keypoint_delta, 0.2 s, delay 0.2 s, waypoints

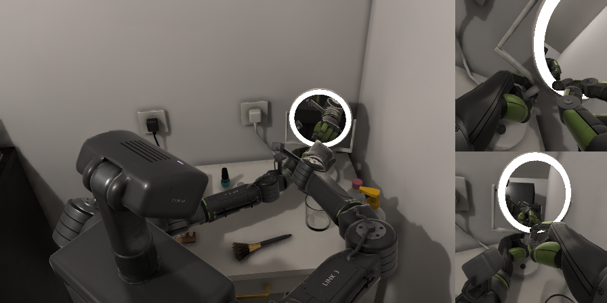R 174 879 1005, -14 84 52, 65 -32 69, 0, tips 33 78 94, 29 108 122, 5 40 64, -10 37 58, -22 37 55. L 230 927 1076, 98 15 15, 15 0 -99, 0, tips 22 -54 115, 26 -65 123, 7 -35 84, -10 -40 66, -21 -39 60. Camera 1774, -4 63 77, 100 7 0

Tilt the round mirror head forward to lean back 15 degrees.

R503505505498502498498502498t500500500i499504499m500500500r500500500l500499500 L498503498501496501501496501t501479482i496517494m500497507r500500499l500500500
